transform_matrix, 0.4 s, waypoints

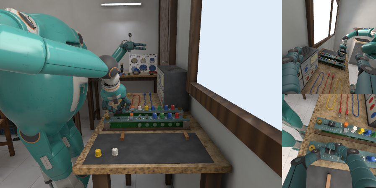R 322 -154 85, 2 63 -78, 96 20 19, 12, tips 0 -18 145, 12 3 145, -12 20 147. L 368 293 339, 29 -96 -7, -96 -29 4, 126, tips 0 75 145, 12 -74 147, -12 -74 147. Base. Camera 425 -809 314, -1 97 -25, 100 1 -2
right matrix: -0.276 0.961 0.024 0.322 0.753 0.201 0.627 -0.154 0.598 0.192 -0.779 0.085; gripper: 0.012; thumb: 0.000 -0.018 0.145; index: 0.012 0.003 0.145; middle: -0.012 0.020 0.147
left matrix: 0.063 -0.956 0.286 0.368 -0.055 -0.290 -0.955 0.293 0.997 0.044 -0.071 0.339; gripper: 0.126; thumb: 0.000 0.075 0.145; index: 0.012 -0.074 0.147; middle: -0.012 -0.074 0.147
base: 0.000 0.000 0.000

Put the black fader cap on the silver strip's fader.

right matrix: -0.314 0.949 0.014 0.319 0.729 0.232 0.644 -0.152 0.608 0.212 -0.765 0.075; gripper: 0.000; thumb: 0.000 -0.017 0.145; index: 0.012 0.005 0.146; middle: -0.012 0.015 0.146
left matrix: 0.063 -0.956 0.286 0.368 -0.055 -0.290 -0.955 0.293 0.996 0.044 -0.071 0.340
